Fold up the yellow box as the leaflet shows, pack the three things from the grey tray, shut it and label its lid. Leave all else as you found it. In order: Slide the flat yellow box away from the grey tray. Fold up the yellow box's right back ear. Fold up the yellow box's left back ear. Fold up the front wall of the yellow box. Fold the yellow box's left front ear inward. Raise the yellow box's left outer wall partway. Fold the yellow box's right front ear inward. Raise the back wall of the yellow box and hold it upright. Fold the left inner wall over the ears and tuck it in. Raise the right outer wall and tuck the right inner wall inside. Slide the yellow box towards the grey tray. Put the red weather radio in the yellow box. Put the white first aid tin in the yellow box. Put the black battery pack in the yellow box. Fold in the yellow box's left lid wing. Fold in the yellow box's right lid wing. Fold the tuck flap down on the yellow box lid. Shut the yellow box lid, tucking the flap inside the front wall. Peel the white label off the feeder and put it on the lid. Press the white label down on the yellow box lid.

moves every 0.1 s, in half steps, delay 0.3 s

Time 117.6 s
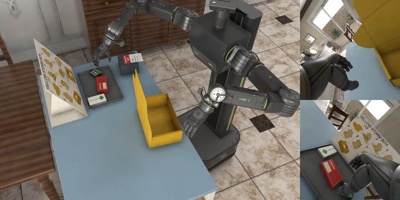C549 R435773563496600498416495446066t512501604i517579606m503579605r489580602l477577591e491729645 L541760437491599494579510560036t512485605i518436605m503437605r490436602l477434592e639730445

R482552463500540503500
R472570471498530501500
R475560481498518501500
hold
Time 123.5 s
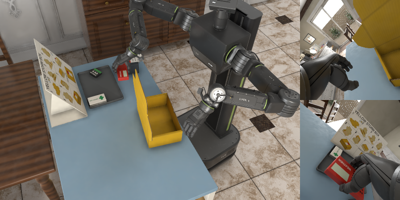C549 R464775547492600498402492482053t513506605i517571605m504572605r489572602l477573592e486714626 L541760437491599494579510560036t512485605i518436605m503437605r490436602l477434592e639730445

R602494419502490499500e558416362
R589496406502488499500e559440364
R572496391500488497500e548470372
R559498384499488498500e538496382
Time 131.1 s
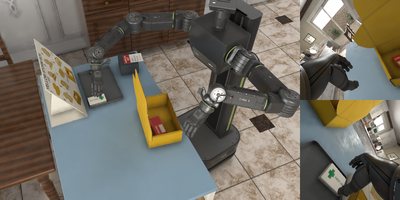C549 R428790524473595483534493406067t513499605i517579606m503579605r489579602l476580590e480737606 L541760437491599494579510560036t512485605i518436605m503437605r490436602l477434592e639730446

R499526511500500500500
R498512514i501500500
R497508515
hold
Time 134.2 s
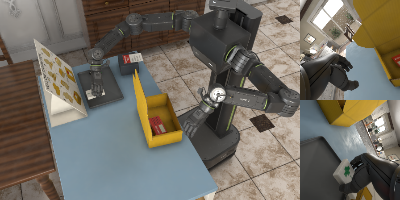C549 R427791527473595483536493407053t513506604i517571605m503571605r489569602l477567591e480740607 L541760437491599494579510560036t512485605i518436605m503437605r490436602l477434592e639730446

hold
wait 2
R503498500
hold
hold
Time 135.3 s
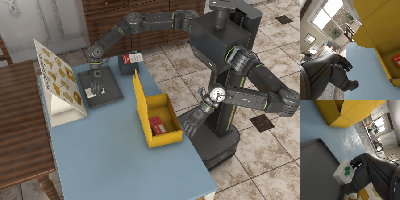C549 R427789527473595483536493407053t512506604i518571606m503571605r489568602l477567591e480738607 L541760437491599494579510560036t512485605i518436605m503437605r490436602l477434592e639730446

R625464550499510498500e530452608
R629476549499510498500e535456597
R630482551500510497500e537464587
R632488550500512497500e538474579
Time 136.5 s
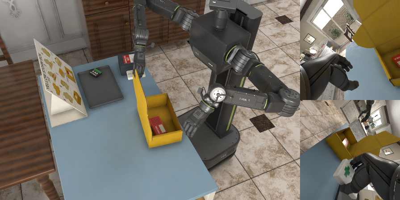C549 R486775543470595488519493402053t512506604i518571606m503571605r489568602l477567591e492719644 L541760437491599494579510560036t512485605i518436605m503437605r490436602l477434592e639730445

R548500372t499524497r501498500e471476345
R542500369e484484343
R538500369e495494350
R535502369e506502354
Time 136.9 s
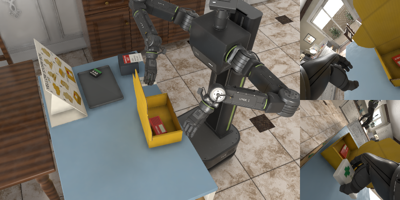C549 R499774526470595489518494402053t512506604i518571606m503571605r489568602l477567591e486714626 L541760437491599494579510560036t512485605i518436605m503437605r490436602l477434592e638730445

R532506369e515508359
R530512368e523516363
R528526372e529528371
R522542382
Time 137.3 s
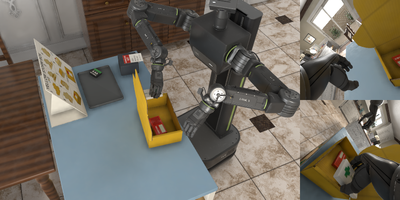C549 R506775504471595489518494402053t510506604i518570606m503572605r490568602l477567591e485712600 L541760436491599494579510560036t512485605i518436605m503437605r490436602l477434592e639730445

R513574412t502524497
R502594443
R496590475
R495568494
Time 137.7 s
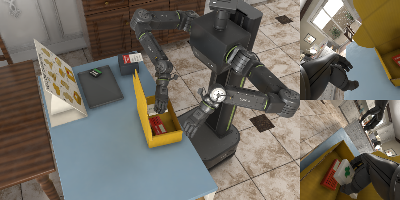C549 R511780482471595489518494402053t510506604i518570606m503572605r490568602l477567591e489715577 L541760436491599494579510560036t512485605i518436605m503437605r490436602l477434592e639730445

R496548501498502501500e501530489
R500536503e501526492
R500524503e501518494
Re500510497
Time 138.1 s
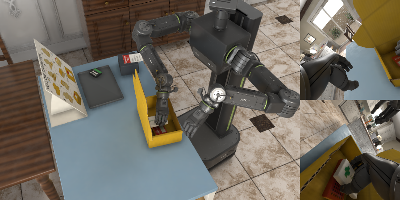C549 R511794477471595488518493402053t511506604i518571606m503571605r490568602l477567591e491726569 L541760436491599494579510560036t512485605i518436605m503437605r490436602l477434592e639730445

hold
hold
hold
Rt502518498i500489499m500494499r500498500
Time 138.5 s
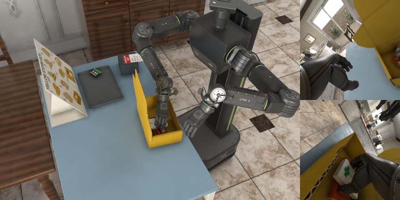C549 R511798477470595488517493402053t511506604i518571606m503571605r490568602l477567591e491729568 L541760436491599494579510560036t512485605i518436605m503437605r490436602l477434592e639730446

Rt501506500i500496500m500498500r500499500
Rt500499500i500501500m500501500r500501500l500501500
Rt500499500i500502500r500502500l500502500
Rt500499500i500502500m500502500r500503500l500503500
Rt500498500i500502500m500502500r500504500l500503500
Rt500497500i500502500m500503500r500504500l500503500
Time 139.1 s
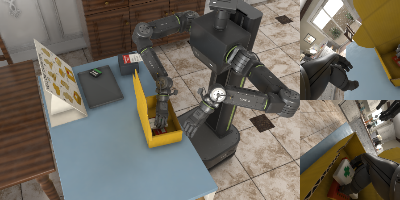C549 R511798477470595488517493402056t511504604i518572606m503573606r490568601l477568591e491729568 L541760436491599494579510560036t512485605i518436605m503437605r490436602l477434592e639730445

Rt500498500i500502500r500503500
R501492502r500505500l500504500
R502454503t501501500
R505412506r500503501l501503500
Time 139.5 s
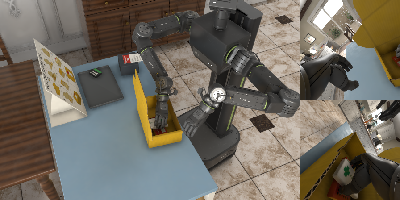C549 R511798477470595488517493402061t511502604i518574606m503575606r490572601l477572591e491729568 L541760436491599494579510560036t512485605i518436605m503437605r490436602l477434592e639730445

R503384518500502500500t501501500i500501500
R503382536500506497500l500502499e499418541
R493408569499516493500e487434565
R483440599500526490500e478454586
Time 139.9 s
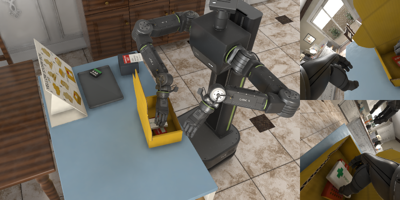C549 R511790477470595488517493402061t512502604i518575606m503576606r490577602l477576591e491725569 L541760436491599494579510560036t512485605i518436605m503437605r490436602l477434592e639730445

R476468622499536486500e471476603
R472484630499540486500
R469494633501542484500
R465498631501544484500
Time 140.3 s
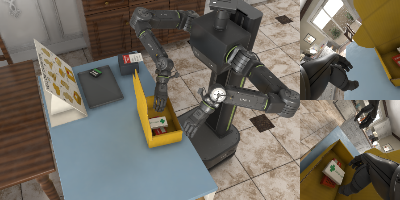C549 R510775488473596490507492401061t512502604i518576606m503576606r490577602l478575592e489714579 L541760436491599494579510560036t512485605i518436605m503437605r490436602l477434592e639730445

R459500630498544484500e489508623
R455500631498544484500e498510628
R449500630496544485500e507516634
R444502627497544487500e516522632
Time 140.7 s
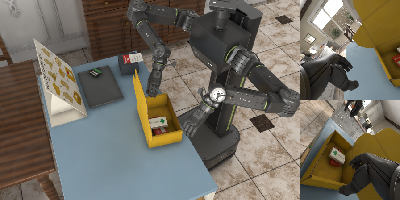C549 R504774510480598495482491402061t512502604i518576606m503576606r490577602l478575592e484713599 L541760436491599494579510560036t512485605i518436605m503437605r490436602l477434592e639730446

R431502617497540487500
R419504608497534490500
R405504599498526491500
R397504592498522494500
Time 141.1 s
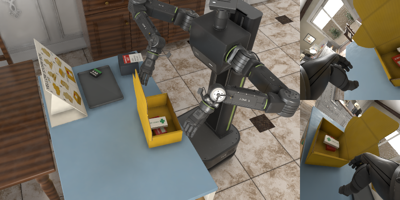C549 R495774532487599496457491410061t512502604i518576606m503576606r490577602l478575592e484716621 L541760437491599494579510560036t512485605i518436605m503437605r490436602l477434592e639730446

R392504586499518496500
R391504582499514496500e537526567
R390504577499512498500e532520551
R388502574499508498500e526516540
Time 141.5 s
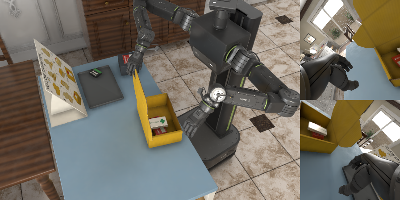C549 R479775548492600496444492418061t512502604i518576606m503576606r490577602l478575592e490722642 L541760437491599494579510560036t512485605i518436605m503437605r490436602l477434592e639730446

R385504571499508498500e517516525
R383504568e509508511
R382506563500504500500
R384508562498504501500
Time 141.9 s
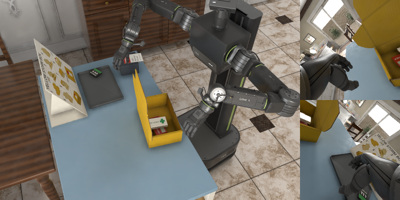C549 R460775560494600496438493422061t512502604i518576606m503576606r490577602l478575592e496727653 L541760437491599494579510560036t512485605i518436605m503437605r490436602l477434592e639730446

R382514561498504501500
R384522557498504501500
R392544543
R408558528
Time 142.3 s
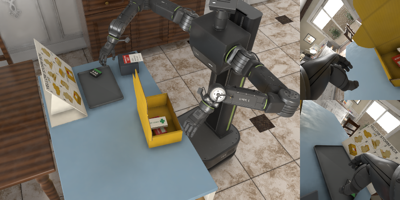C549 R439777571495600495436493423061t512502604i518576606m503576606r490577602l478575592e497728654 L541760437491599494579510560036t512485605i518436605m503437605r490436602l477434592e639730445

R440552514501502502500
hold
hold
hold
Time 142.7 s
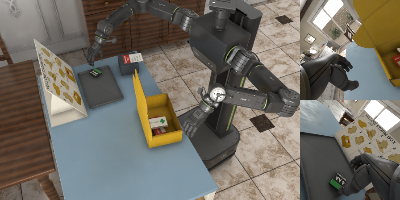C549 R421784578496600494435493424061t512502604i518576606m503576606r490577602l478575592e493730649 L541760437491599494579511560036t512485605i518436605m503437605r490436602l477434592e639730446

hold
hold
hold
hold
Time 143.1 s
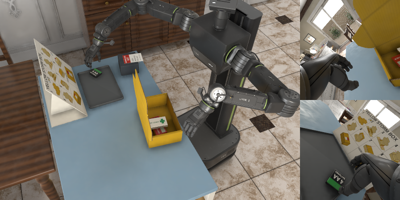C549 R419786578495600495435493424061t512502604i518576606m503576606r490577602l478575592e491731646 L541760437491599494579511560036t512485605i518436605m503437605r490436602l477434592e639730446

R502498499
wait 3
R503540498500496500500
R505574494499490498500e488520481
R505586494
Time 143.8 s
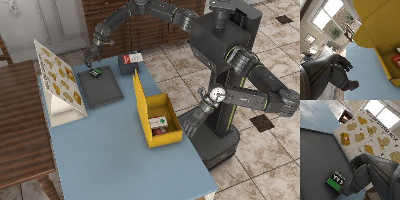C549 R419786578495600495435493424061t512502604i518576606m503576606r490577602l478575592e491731646 L541760437491599494579510560036t512485605i518436605m503437605r490436602l477434592e639730445

R503566498
R503548500
R504538502
R503526500
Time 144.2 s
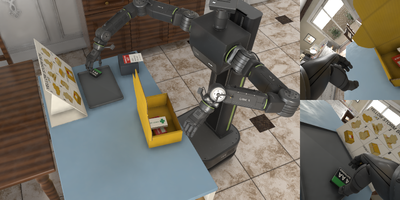C549 R419796577496600494438493422061t512502604i518576606m503576606r490577602l478575592e490734644 L541760437491599494579510560036t512485605i518436605m503437605r490436602l477434592e639730445

hold
hold
hold
Rt501504501i500499500m500497500r500498500l499498500
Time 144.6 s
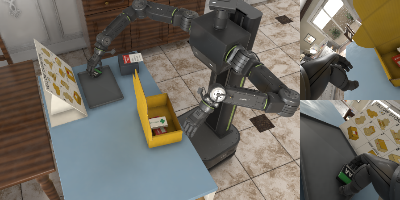C549 R419803577496600494438493422061t512502604i518576606m503576606r490577602l478575592e489736642 L541760437491599494579510560036t512485605i518436605m503437605r490436602l477434592e639730446

Rt501506501i500496500m500495500r500496500l499496500
Rt501506500r500496500l499497500
Rt501504500i500496500m500495500r500495500l499500499
Rt500503500i500496500m500495500r500495500l499502498
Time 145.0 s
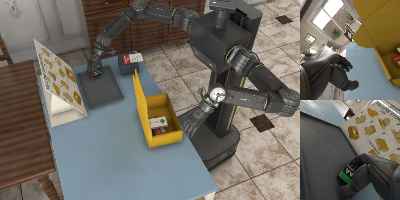C549 R419804577496600494438493422060t512502604i518576606m503575606r490576602l478572592e489737642 L541760437491599494579510560036t512485605i518436605m503437605r490436602l477434592e639730446

Rt500504500m500500499r500495500
Ri500496500m500501500r500495500l499506498
Rt500505500i500496500m500502500r500495500
Rt500501500i499500500m500499500r500500499l500502500
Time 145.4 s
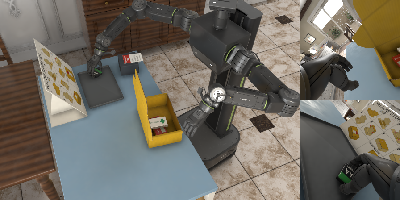C549 R419804577496600494438493422052t512505605i518571606m503570606r490570602l477569593e489736642 L541760437491599494579510560036t512485605i518436605m503437605r490436602l477434592e639730445

Rt501510500i499497500m500497500r500499500l500498500
Rt501519498i499492499m500494499r500498500
Rt502524497i500488499m500494499r500497500l500498500
R501498502r500496499l500498500
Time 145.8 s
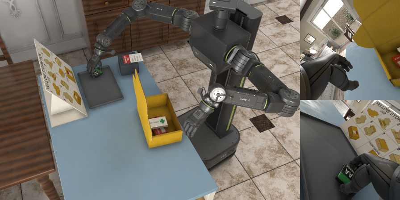C549 R419804577496600494438493422051t512506605i518570606m503571605r490568602l477574591e489737642 L541760437491599494579510560036t512485605i518436605m503437605r490436602l477434592e639730446

R501486502t501524496i500486498m500493499
R500466500l500498500
R502430499l500498500
R503406500t500524496
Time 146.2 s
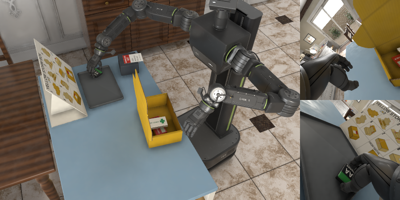C549 R419804577496600494438493422047t513509605i518569606m503569605r489568602l477571592e489736642 L541760437491599494579510560036t512485605i518436605m503437605r490436602l477434592e639730445

R504420502l500498500
hold
hold
R500496500l500498500
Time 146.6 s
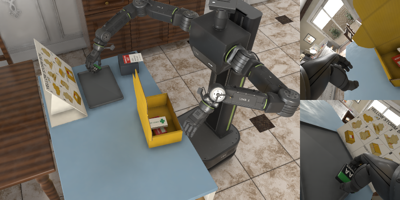C549 R419793577496600494438493422047t513509605i518569605m503568605r489567602l477569592e490734644 L541760437491599494579510560036t512485605i518436605m503437605r490436602l477434592e639730446

hold
hold
Rt499524495l500498500
R506494501
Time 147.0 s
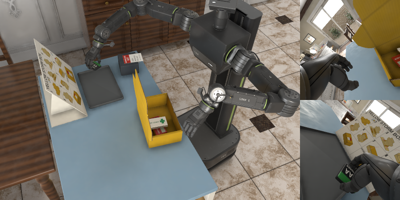C549 R419789577496600494438493422047t513509605i518569605m503568605r489567602l477567592e490732645 L541760437491599494579510560036t512485605i518436605m503437605r490436602l477434592e639730446

R528468496
R555440490501504502500e520474530
R586432474500506500500e528474539
R605444459500510500500e527476535
R616464448500512500500
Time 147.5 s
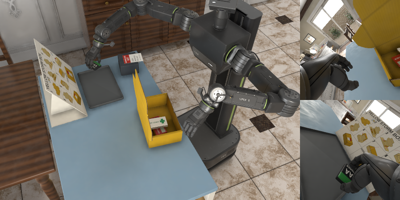C549 R420788577496600494438493422047t512509604i518568605m503568605r489568602l477565591e491732646 L541760437491599494579510560036t512485605i518436605m503437605r490436602l477434592e639730446

R619476441500514500500
R619482438499514498500
R621484437499514498500
R621488437499512498500
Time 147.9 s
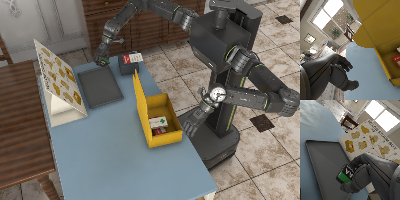C549 R436779571495600495434493425047t511509604i518568605m503568605r489568602l477565591e495728652 L541760437491599494579510560036t512485605i518436605m503437605r490436602l477434592e639730446

R620490433500512500500e477474460
R617492429500514500500
R613492428499514498500
R611492424499516498500
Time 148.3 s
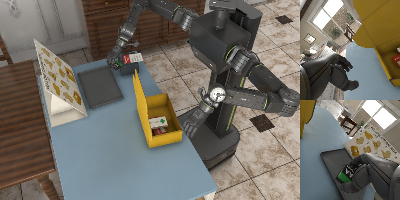C549 R456776561494600495428493431047t511509604i518568605m503568605r489568602l477565591e495727652 L541760437491599494579510560036t512485605i518436605m503437605r490436602l477434592e639730445

R610492423499516498500t502524496l500499500e459454388
R608492417500516500500e464440361
R603492410500516500500e480418341
R588494401500518500500e505404320
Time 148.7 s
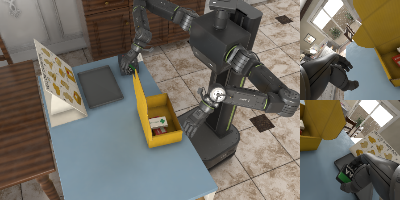C549 R475775549494600496423493437047t511509604i518568605m503568605r489568602l477565591e490721641 L541760437491599494579510560036t512485605i518436605m503437605r490436602l477434592e639730445

R572496391499520498500e531398314
R556500383499522498500e554406314
R547502378500522500500e564434324
R534510377498520501500e557474342
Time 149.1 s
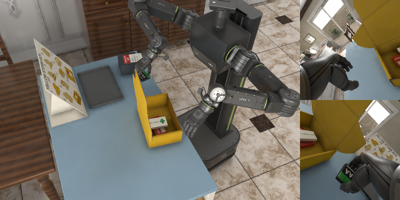C549 R493774534494600496417493445047t512509604i518568605m503568605r489568602l477564591e486709615 L541760437491599494579510560036t512485605i518436605m503437605r490436602l477434592e639730445

R523522379498518501500e546514360
R510550396497516500500e529546381
R503580419497512500500e519568400
R498608451e506578422
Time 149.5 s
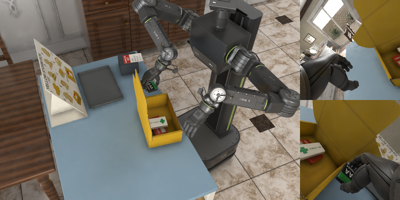C549 R501775513493600498410493457047t512509604i518568605m503568605r489568602l477564591e495696584 L541760436491599494579510560036t512485605i518436605m503437605r490436602l477434592e639730445

R496618478e492588448
R495600496e487578470
R495572504
R498548504500500500500
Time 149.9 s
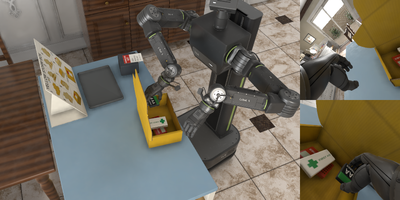C549 R503787497493600498407493464047t512509604i518568605m503568605r489568602l477564591e500705566 L541760436491599494579510560036t512485605i518436605m503437605r490436602l477434592e638730445

R499536506
R501524504
hold
hold
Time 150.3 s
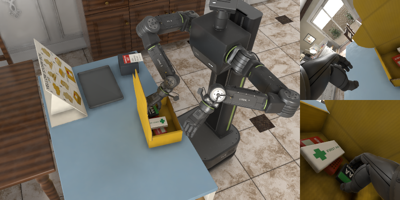C549 R502801496493600497407493464047t512509604i518568605m503568605r489568602l477564591e498716562 L541760437491599494579510560036t512485605i518436605m503437605r490436602l477434592e639730445

hold
Rt500512499i500493500m500497500r500498500
Rt499500500i500499500m500499500r500500501
Rt500499500i500501500m500501500r500501500l500501500
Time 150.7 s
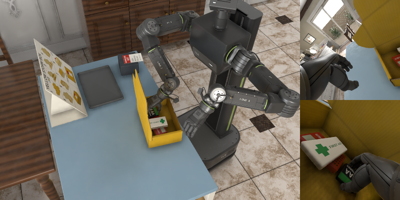C549 R502804496493600498407493464047t512509604i518568605m503568605r489568602l477564591e498718561 L541760437491599494579510560036t512485605i518436605m503437605r490436602l477434592e639730445

Rt500498500i500501500m500502500r500502500l500502500
Rt500498500i500502500m500502500r500502499l500503500
Rt500497500i500503500m500503500r500503500l500504500
Rt500493500i500507500m500506500r500507500l500511500
Rt500492500i500505500r500506500l500511499
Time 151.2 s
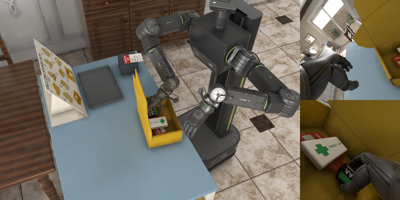C549 R502804497494600498407493464051t512507604i518571606m503571605r489570602l477566592e498718561 L541760436491599494579510560036t512485605i518436605m503437605r490436602l477434592e639730445

Ri500502500
hold
R502476503
R502434503
R504390505t500501500e505432529
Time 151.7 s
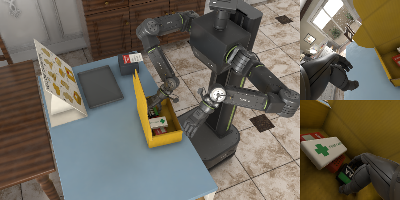C549 R502804497494600498407493464062t512502605i518576606m503576605r489576602l477576591e498718561 L541760436491599494579510560036t512485605i518436605m503437605r490436602l477434592e639730445

R504370512t500503500e509416538
R505374516500492500500e512408549
R502390516500478500500e506424556
R500416513500464500500e497446561
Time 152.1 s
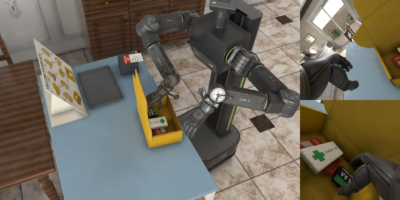C549 R502796497493600498407493464064t512499604i518576606m503576605r489577602l478575591e498713564 L541760436491599494579510560036t512485605i518436605m503437605r490436602l477434592e639730445

R497444510498456501500e487470558
R498466507498454501500
R498478504498454501500
R497484502498452501500
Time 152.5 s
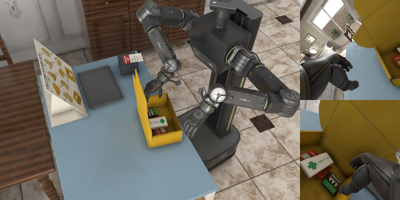C549 R503776499493600497411493455061t512502605i518576606m503576605r489577602l478576591e499699573 L541760436491599494579510560036t512485605i518436605m503437605r490436602l477434592e639730445

R497486502498452501500
R498490504498460501500
hold
R500498503500490500500
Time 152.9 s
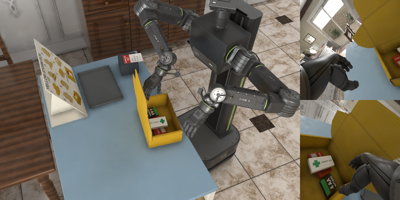C549 R502772499494600494427492432061t512502605i518576606m503576605r489577602l478576591e496698582 L541760436491599494579510560036t512485605i518436605m503437605r490436602l477434592e639730445

hold
hold
hold
hold
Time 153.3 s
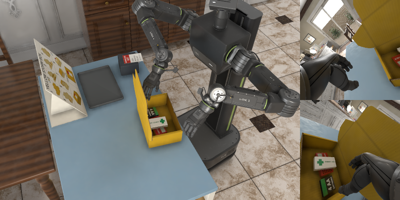C549 R502770499494600493440491421061t512502605i518576606m503576605r489577602l478576591e493699586 L541760437491599494579510560036t512485605i518436605m503437605r490436602l477434592e639730446

hold
R501498504
hold
R499498506
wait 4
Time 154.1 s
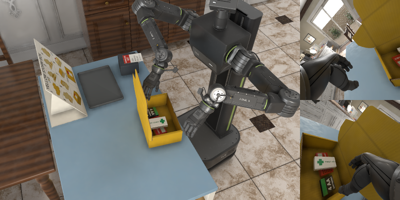C549 R502770499494600493440491421061t512502605i518576606m503576605r489577602l478576591e493699587 L541760436491599494579510560036t512485605i518436605m503437605r490436602l477434592e639730446

B499502499
B496509494
B492520487
R507498499 B488531481
B485540475
